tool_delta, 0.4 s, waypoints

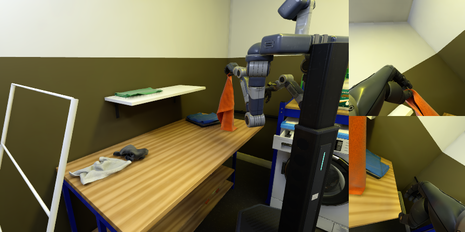R 703 301 1437, -7 97 23, -29 -24 93, 42, tips 15 18 124, 21 75 125, 4 75 125, -12 76 121, -28 78 110. L 419 84 1416, -10 53 84, 6 85 -53, 0, tips 14 -36 125, 21 -52 126, 4 -50 126, -13 -47 122, -28 -49 109. Base. Camera 1354, -1 28 96, 100 3 0

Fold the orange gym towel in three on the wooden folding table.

R500500498500500500501t500500500i500501500m500500500r500500500l500500500 L500499499500500500499t504468486i498521490m501509495l500500500 B500500500
